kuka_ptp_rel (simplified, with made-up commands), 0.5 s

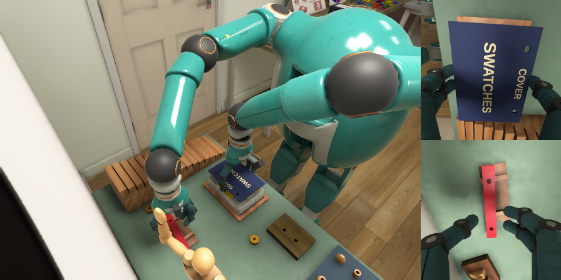R joints 109 20 -116 49 -54 64 48, 587 -32 840, -1 0 -100, -99 11 1, 35, tips 0 -26 146, 12 26 146, -12 25 147. L joints 122 21 -114 104 -77 49 98, 352 -43 842, -1 1 -100, 100 1 -1, 101, tips 0 61 146, 12 -57 147, -12 -57 146. Torso joints 463. Base. Camera 728 307 1472, -45 -58 -68, -78 62 -1

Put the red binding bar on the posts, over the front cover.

R: PTP_REL {A1 -1.19, A2 -0.85, A3 -0.10, A4 -1.32, A5 -0.25, A6 -0.44, A7 -0.39}
R: GRIP(35.0)
L: PTP_REL {A1 -0.04, A2 -0.03, A3 -0.02, A4 0.03, A5 -0.09, A6 -0.04, A7 0.09}
L: GRIP(86.3)
